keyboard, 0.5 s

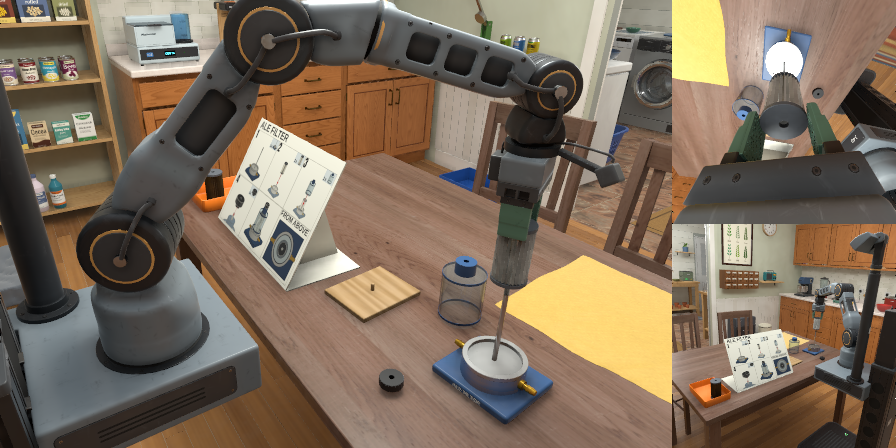R 259 309 633, 1 100 0, -53 1 -85, 53. Base. Camera 1358, 0 45 90, 100 0 0

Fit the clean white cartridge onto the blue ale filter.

> d1 f15 x10
